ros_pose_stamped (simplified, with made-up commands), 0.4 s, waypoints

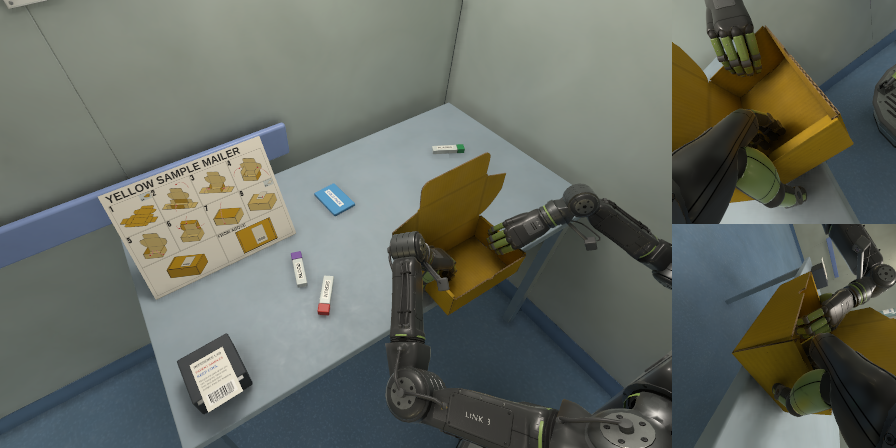R 495 -107 820, 46 11 -88, -6 99 9, 4, tips 16 40 122, 22 59 125, 4 60 124, -13 61 120, -28 62 109. L 505 108 800, 0 6 -100, -2 100 6, 76, tips 16 -5 125, 21 -96 125, 4 -95 124, -13 -87 122, -27 -90 109. Base. Camera 122 569 1687, 59 -30 -75, -50 -87 -5
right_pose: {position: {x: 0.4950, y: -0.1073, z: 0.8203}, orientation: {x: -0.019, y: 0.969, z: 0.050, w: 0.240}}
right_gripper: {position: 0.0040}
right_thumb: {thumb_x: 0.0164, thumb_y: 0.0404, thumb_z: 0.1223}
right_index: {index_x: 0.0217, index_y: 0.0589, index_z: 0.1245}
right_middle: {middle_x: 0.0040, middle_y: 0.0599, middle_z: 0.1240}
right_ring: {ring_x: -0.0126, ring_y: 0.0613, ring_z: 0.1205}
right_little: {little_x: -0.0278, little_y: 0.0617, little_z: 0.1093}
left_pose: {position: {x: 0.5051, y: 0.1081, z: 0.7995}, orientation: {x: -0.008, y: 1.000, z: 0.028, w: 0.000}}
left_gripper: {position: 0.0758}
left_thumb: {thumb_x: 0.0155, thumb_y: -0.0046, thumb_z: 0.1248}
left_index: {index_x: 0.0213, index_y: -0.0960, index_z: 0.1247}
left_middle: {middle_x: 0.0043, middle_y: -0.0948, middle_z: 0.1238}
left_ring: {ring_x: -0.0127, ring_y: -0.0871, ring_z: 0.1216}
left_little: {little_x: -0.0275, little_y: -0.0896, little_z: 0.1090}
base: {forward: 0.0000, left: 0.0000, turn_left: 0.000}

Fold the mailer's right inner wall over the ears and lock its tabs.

right_pose: {position: {x: 0.4943, y: -0.1048, z: 0.8256}, orientation: {x: -0.019, y: 0.969, z: 0.052, w: 0.240}}
right_gripper: {position: 0.0000}
right_thumb: {thumb_x: 0.0184, thumb_y: 0.0728, thumb_z: 0.1045}
right_index: {index_x: 0.0199, index_y: 0.0432, index_z: 0.1186}
right_middle: {middle_x: 0.0043, middle_y: 0.0511, middle_z: 0.1207}
right_ring: {ring_x: -0.0126, ring_y: 0.0596, ring_z: 0.1198}
right_little: {little_x: -0.0268, little_y: 0.0589, little_z: 0.1083}
left_pose: {position: {x: 0.5033, y: 0.1114, z: 0.7877}, orientation: {x: -0.009, y: 0.999, z: 0.052, w: -0.004}}
left_gripper: {position: 0.0639}
left_thumb: {thumb_x: 0.0155, thumb_y: -0.0020, thumb_z: 0.1247}
left_index: {index_x: 0.0213, index_y: -0.0915, index_z: 0.1257}
left_middle: {middle_x: 0.0043, middle_y: -0.0908, middle_z: 0.1258}
left_ring: {ring_x: -0.0127, ring_y: -0.0867, ring_z: 0.1216}
left_little: {little_x: -0.0276, little_y: -0.0895, little_z: 0.1091}
base: {forward: 0.0000, left: 0.0002, turn_left: 0.000}
